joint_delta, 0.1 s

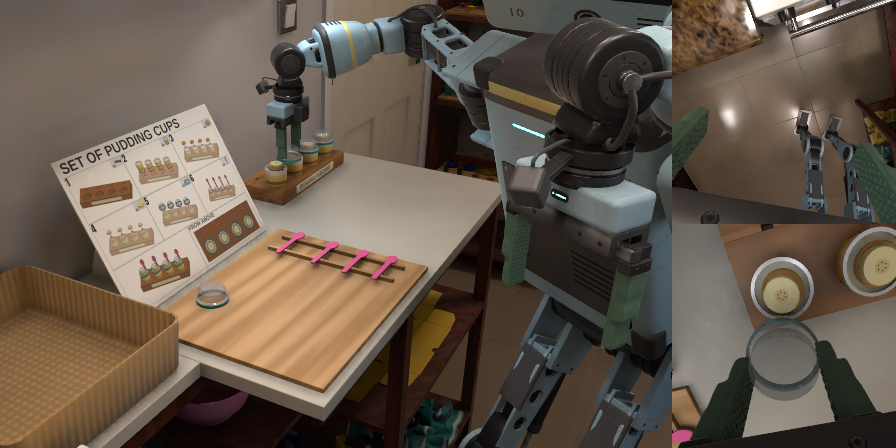R joints 77 112 -72 94 100 -78 42, 242 -690 990, -1 -1 -100, -86 -51 1, 48. L joints -15 140 40 80 129 -91 22, 507 362 1225, 0 0 -100, 0 -100 0, 110. Torso joints 463. Base. Camera 970 736 1560, -47 -77 -43, -86 51 2

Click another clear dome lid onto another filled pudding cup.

R499506488411521495403499 B500500500
